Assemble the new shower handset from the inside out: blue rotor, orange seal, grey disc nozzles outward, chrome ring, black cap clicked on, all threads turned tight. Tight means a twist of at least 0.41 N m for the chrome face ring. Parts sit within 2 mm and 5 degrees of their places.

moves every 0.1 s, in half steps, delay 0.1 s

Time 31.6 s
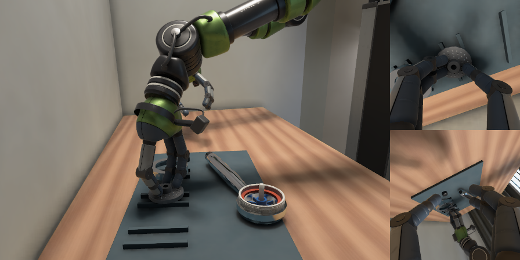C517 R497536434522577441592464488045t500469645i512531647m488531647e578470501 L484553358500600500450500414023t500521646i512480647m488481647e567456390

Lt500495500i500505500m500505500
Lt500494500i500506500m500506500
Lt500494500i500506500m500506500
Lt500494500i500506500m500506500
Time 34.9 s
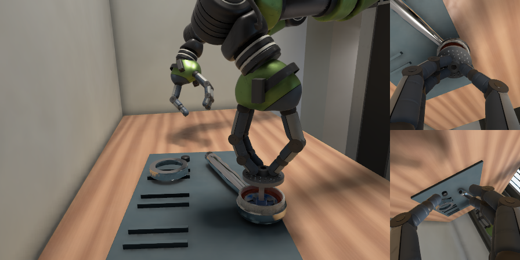C517 R497536434522577441592464488045t500469645i512531647m488531647e578470501 L524540345500600500585500447012t500515645i512486647m488487647e586465388

L498542501
L501540502496500502500
L501530502
L501520502t500497499i500502499m500502499
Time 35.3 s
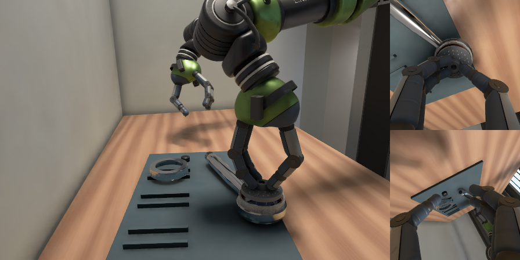C517 R497536434522577441592464488045t500469645i512531647m488531647e578470501 L524547344499600498584499446012t500515645i512486647m488487647e585465388

Lt500499500i500501500m500501500
Lt500501500i500499500m500499500
Lt500502500i500498500m500498500
Lt500503500i500496500m500496500
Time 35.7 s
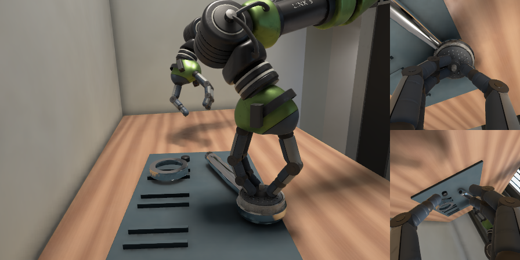C517 R497536434522577441592464488045t500469645i512531647m488531647e578470501 L524549344499600498584499447014t500516646i512485647m488486647e585465387

Lt500504500i500496500m500496500
Lt500503500m500496500
Lm500498500
hold
hold
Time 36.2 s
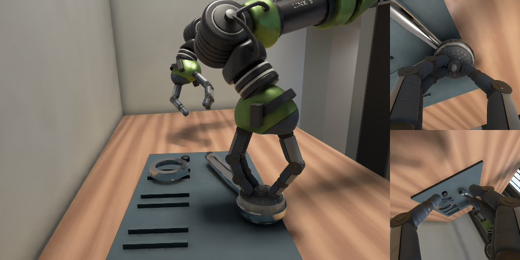C517 R497536434522577441592464488045t500469645i512531647m488531647e578470501 L524549344499600498584499447022t500520646i512481647m488481647e585465387

L503484501
L499470503500496500500t500503500i500496500m500496500
L487462509500474500500t500512500i500488500m500488500
L469464518500448500500t500520500i500480500m500480500
L451474531501424502500t500525500i500475500m500475500
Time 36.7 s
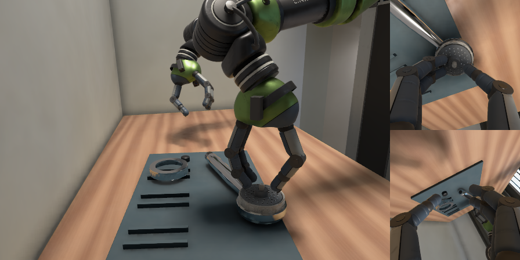C517 R497536434522577441592464488045t500469645i512531647m488531647e578470501 L523545345499600498586499450030t500524646i512477647m488477647e585465387

L442484540503410501500t500522499i500477499m500477499
L438492547503404501500i500485499
L441494547503400501500
L445496550503400501500
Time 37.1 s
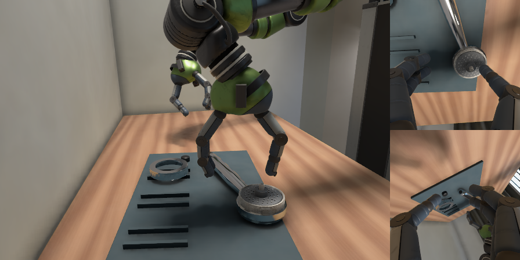C517 R497536434522577441592464488045t500469645i512531647m488531647e578470501 L514543350499600498600501494083t500551645i512451647m488451647e573458383

L447496551503400501500t500501500m500499500
L448496553503400501500
L451496554503400501500
L453498553501400502500
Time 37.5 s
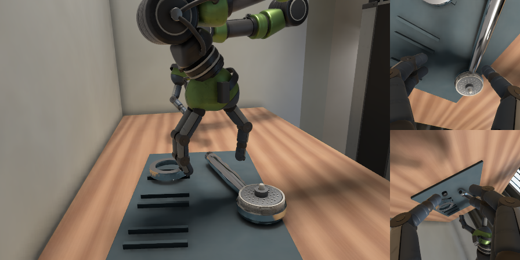C517 R497536434522577441592464488045t500469645i512531647m488531647e578470501 L504542358500600498588501548088t500553645i512448646m488448646e563450380

L454498552501400502500
L456498551501400502500
L456498551501400502500
L458502550501400502500
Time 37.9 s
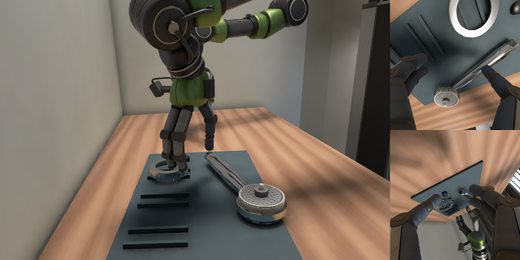C517 R497536434522577441592464488045t500469645i512531647m488531647e578470501 L496542367500600498548501588088t500553645i512448646m488448646e561449380

L458504550502400504500
L460508549502400504500
L460512549502402504500
L465516542502410504500
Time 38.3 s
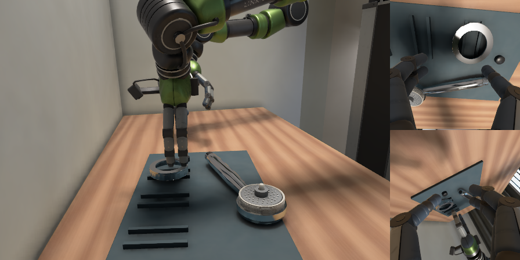C517 R497536434522577441592464488045t500469645i512531647m488531647e578470501 L489543375501600499493501600088t500553645i512448646m488448646e566454384

L472520534502420504500
L482520522501438502500
L489518514501454502500
L497512508
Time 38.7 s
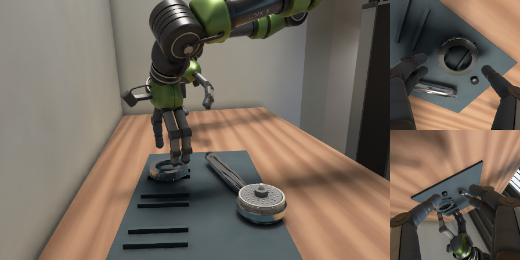C517 R497536434522577441592464488045t500469645i512531647m488531647e578470501 L483546381500600500448501586088t500553645i512448646m488448646e569457388

hold
hold
hold
L502512499498498501500
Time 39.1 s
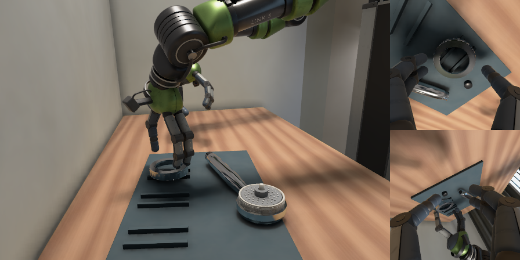C517 R497536434522577441592464488045t500469645i512531647m488531647e578470501 L483548382500600500439500579088t500553645i512448646m488448646e570458389

L502524499
L503532501
L503530501
L503522501
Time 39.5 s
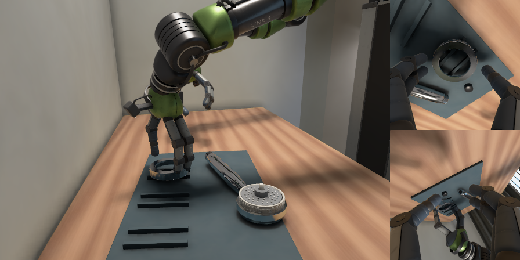C517 R497536434522577441592464488045t500469645i512531647m488531647e578470501 L483551381500600499438500579088t500553645i512448646m488448646e569457388

L503514501
hold
hold
hold
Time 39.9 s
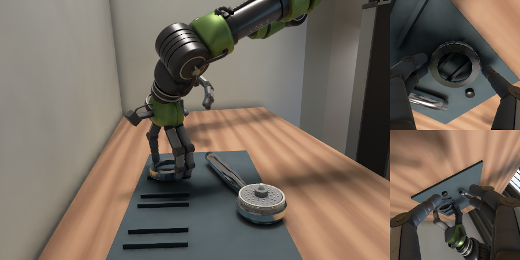C517 R497536434522577441592464488045t500469645i512531647m488531647e578470501 L483555382500600499438501579088t500553645i512448646m488448646e566455388

Lt500495500i500505500m500505500
Lt500494500i500506500
Lt500494500i500506500m500506500
Lt500494500i500506500m500506500
Lt500499500i500501500m500505500
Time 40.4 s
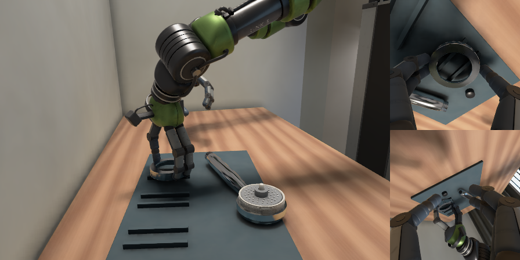C517 R497536434522577441592464488045t500469645i512531647m488531647e578470501 L483555381500600499438500579078t500548645i512453646m488453646e566455388

Lt500496500i500503500m500503500
Lt500489500i500508500m500507500
Lt500482499i500513500m500512500
Lt500481498i500514499m500514499
Lt500481498i500515499m500515499
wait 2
R506502481504494507500i500499499m500499499 L503482501500496500500
R512504456507486514500 L505466497500490500500
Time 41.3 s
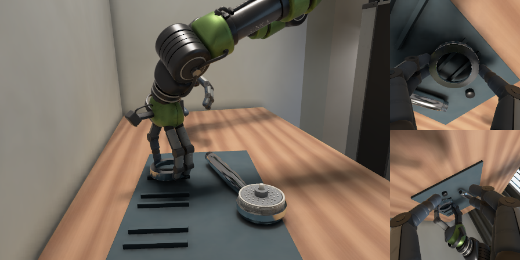C517 R497536434522577441592464488045t500469645i512531647m488531647e578470501 L483555381500600499438500579074t500545645i512454646m488454646e566455388

R519508421512476523500 L518448487500474500500
R525510398514470529500 L537438470501456502500
R528512381517464534500 L563440448501436502500
R529512371520460535500 L585448428501422502500
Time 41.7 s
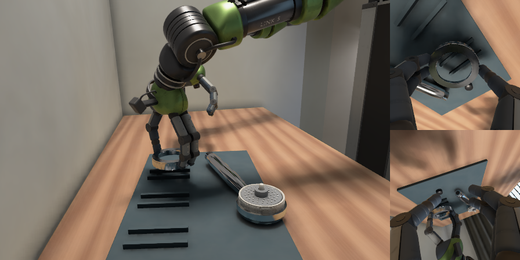C517 R500538422520584449597476498044t500469645i512530646m488530646e577470498 L486547379500600499427500568074t500545645i512454646m488454646e575461390

R530514369521456534500 L603464411500414500500
R529514371520456530500 L611478404500410500500
R525518385518460527500 L614490401500408500500
R521520404515466521500 L614494401500408500500
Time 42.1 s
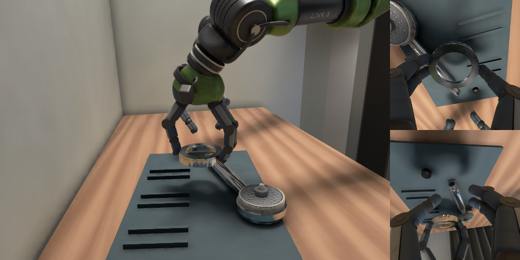C517 R504540401514592463598493521044t500469645i512530646m488530646e573466487 L502541364500600500403500526074t500545645i512454646m488454646e595469393

R516520434513474516500 L605498410500416500500
R512518461507482510500 L592498420500426500500
R507512483 L572500439498442501500
R504506496501496502500 L552498456497458499500
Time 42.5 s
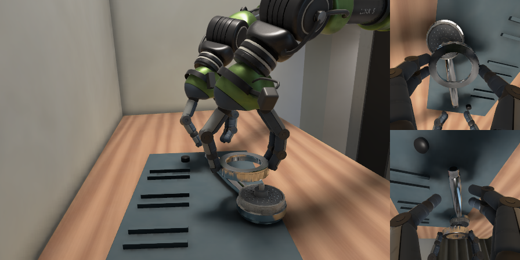C517 R507544390511595472594500535044t500469645i512530646m488530646e569461475 L518541349499600501402499480074t500545645i512454646m488454646e609472396

L532498475497476499500
hold
hold
hold
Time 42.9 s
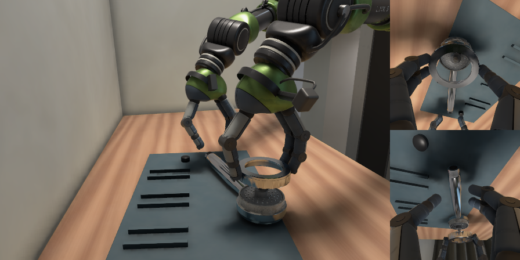C517 R507545389510595472593500536044t500469645i512530646m488530646e568460474 L524541345499600500406499466074t500545645i512454646m488454646e613472398

hold
R502498504
R504506503t500502500i500499500m500499500 L501504502t500474496i500522498m500522498
R504516498501502502500t500511498i500492499m500492499 L498516501t500471494i500524497m500524497
R506528495t500503500i500497500m500497500 L497528499502500499500t500470494i500525497m500525497
R506538490500502500500t500512497i500490498m500490498 L497538499
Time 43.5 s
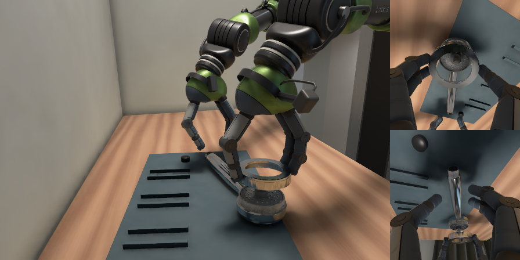C517 R507546389510596472594500535039t500472645i512528646m488528646e568460474 L524542345499600499406499466074t500545645i512455646m488454646e612472398

R506540490500502500500t500496501i500502501m500502501 L497538499
R506536490 L501534502
R505526493 L502526504
R505518497 L502518504
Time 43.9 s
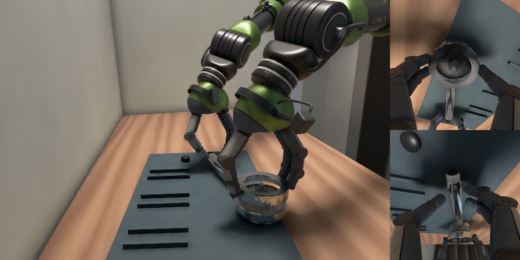C517 R508551387510596472594500534031t500476644i512524646m488524646e565457469 L523548344500600500406500466073t500545645i512454646m488454646e610472396

hold
Ri500501500m500501500
hold
L501500502
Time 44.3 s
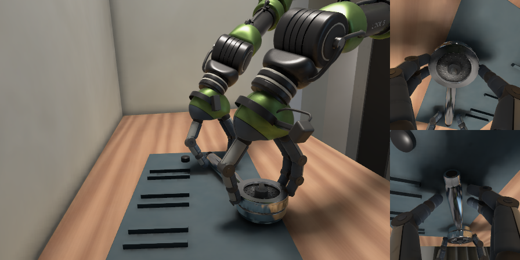C517 R508555386510596472594500534039t500471645i512527647m488527647e563455466 L523551344500600500406500466073t500545645i512454646m488454646e610472396

Rt500504500i500495500m500495500
hold
Rt500504500i500495500m500495500
Rt500504500i500495500m500495500
Rt500504500i500495500m500495500
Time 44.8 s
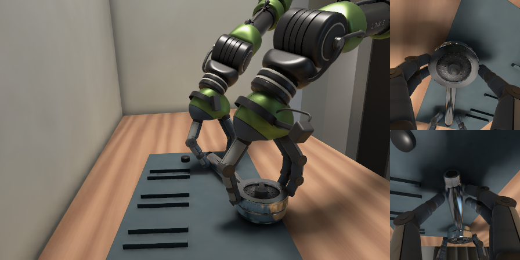C517 R508555386510596472594500534031t500475645i512523647m488523647e563454466 L523551344500600500406500466073t500545645i512454646m488454646e609472396

Rt500504500i500495500m500495500
Rt500504500i500495500m500495500
Rt500503499i500496499m500496499
Rt500513495i500489496m500489496
Rt500522489i500482492m500482492
Rt500525488i500480491m500480491
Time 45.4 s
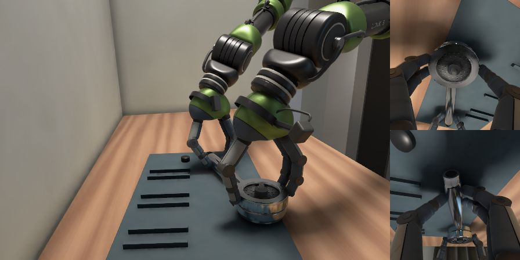C517 R508555386510596472594500534020t500480644i512518647m488517646e563455466 L523551344500600500406500466073t500545645i512454646m488454646e609472396

R501498502
Ri500480492
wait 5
R500496504
hold
hold
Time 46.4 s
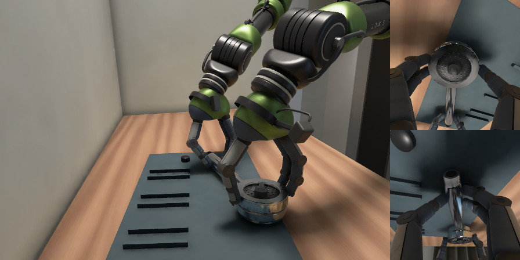C517 R508555386510596472594500534020t500481644i512517646m488517646e563454466 L523551344500600500406500466073t500545645i512454646m488454646e610472396

hold
L504500503498536501500t500473495i500523497m500524497
L504500503498570501500t500477497i500521498m500521498
L503502501500606500500t500479497i500519498m500519498
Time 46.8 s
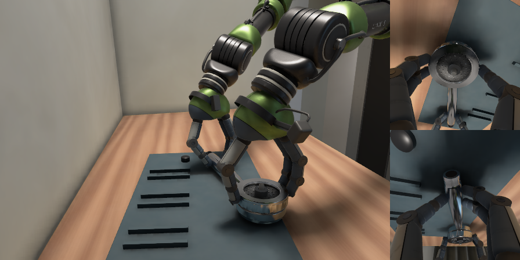C517 R508555386510596472594500534020t500481644i512517646m488517646e563455466 L523551345500600500403500474074t500545645i512455646m488454646e609472396

L501500502500624500500t500480498i500517499m500517499
L500500500500636500500i500516499m500516499
L500500500501642502500t500480498i500515499m500515499
L500500500501644502500t500481498
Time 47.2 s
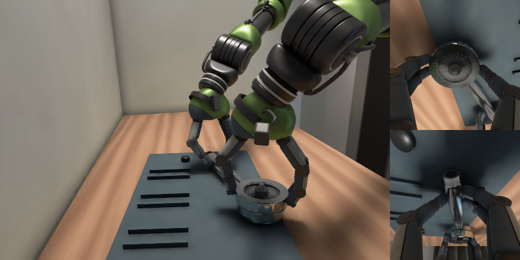C517 R508555386510596472594500534020t500481644i512517646m488517646e563454466 L523551345501600499409501541074t500546645i512455646m488455646e605471391

L500500500501644502500i500514499m500514499
L500500500502644499500
L500500500502644499500
L502500499502644499500
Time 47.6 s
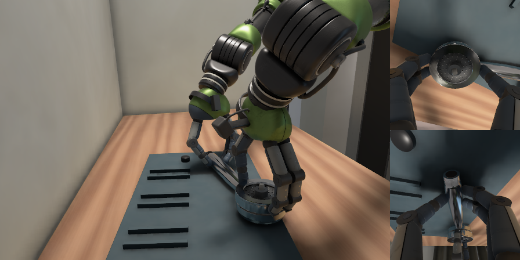C517 R508555386510596472594500534020t500481644i512517646m488517646e563454466 L523551345500600499466501594074t500546645i512456646m488455646e594467381

L502500499502644499500
L503500501501642497500
L501500502499642498500
L503500501499642498500t500481499i500512500m500512500
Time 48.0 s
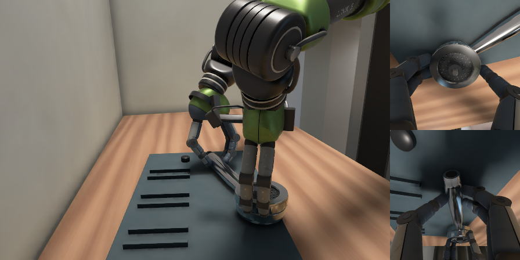C517 R508555386510596472594500534020t500481644i512517646m488517646e563454466 L523551345499600500544501590074t500547645i512456646m488456646e581460375

L503500501499644498500
L503500501499644498500
L503500501499644498500
L503500501497644499500
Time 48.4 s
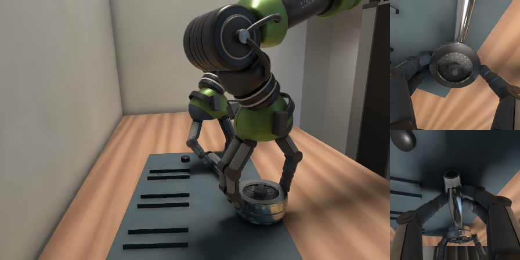C517 R508555386510596472594500534020t500481644i512517646m488517646e563454466 L523551345499600500595501530074t500547645i512456646m488455646e575458377

L503500501497644499500
L503500501497644499500
L503500501496644497500
L503500501497644499500i500514499
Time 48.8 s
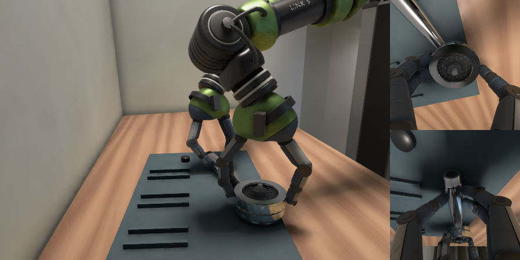C517 R508555386510596472594500534020t500481644i512518646m488517646e563455466 L523551345499600501588501452074t500546645i512455647m488455647e580462384

L503500501497644499500
L503500501497644499500m500514499
R501498502 L503500501496644500500
L503500501496644502500
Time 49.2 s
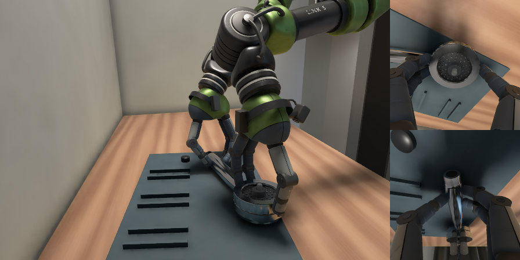C517 R508555387510596472594500534020t500481644i512518646m488517646e563455466 L523551345500600502527501404074t500546645i512455647m488454647e593468391

Rt500523490i500479491 L503498501496642502500
L503498501496636502500
L503498501497624504500
L503498501497602504500t500489500i500508500m500508500
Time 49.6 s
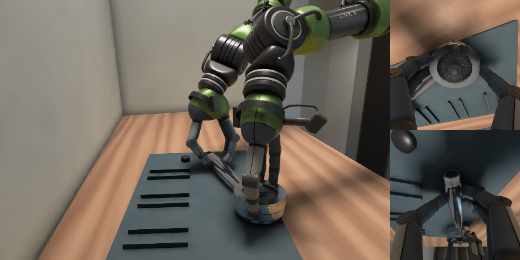C517 R508555386510596472594500534020t500480644i512517646m488517646e563454466 L523551345501600501450501413074t500546645i512455647m488455647e605471395

L502498499497566504500t500498500i500501500m500501500
Lt500501500i500499500m500499500
Lt500502500i500497500m500497500
Lt500503500i500497500m500497500
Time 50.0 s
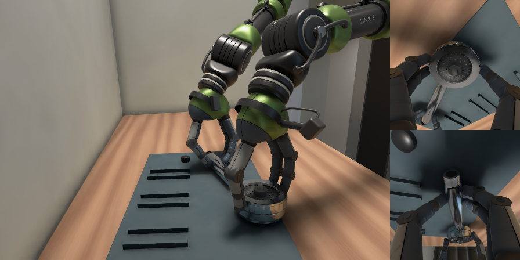C517 R508555386510596472594500534020t500480644i512517646m488517646e563454466 L523551345500600500423500436077t500548645i512454647m488453647e609472397

Lt500504500i500496500m500496500
Lm500498500
hold
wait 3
L502498504502466499500t500500501
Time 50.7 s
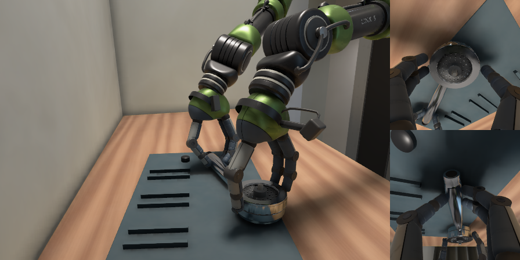C517 R508555386510596472594500534020t500480644i512517646m488517646e563454466 L523551344500600500422500437085t500552645i512450647m488450647e610472397

L502498504502432499500
L502498504500398500500
L501498502498378501500
L500498500498366501500
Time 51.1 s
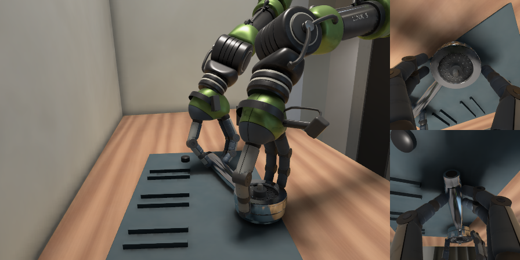C517 R508555386510596472594500534020t500480644i512517646m488517646e563454466 L523551345501600501444501417086t500552646i512449647m488450647e607471396

L497496499498360501500
L497496499497356499500
L498496501497356499500
L500496500497356499500
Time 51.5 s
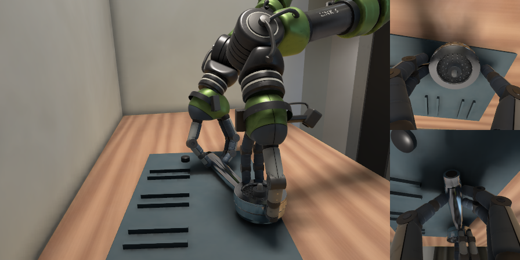C517 R508555386510596472594500534020t500480644i512517646m488517646e563454466 L523552345499600501517501401085t500552646i512449647m488450647e597469393

L501496502499356498500
L503496501501356497500
L503496501501358497500
L503496501502358499500
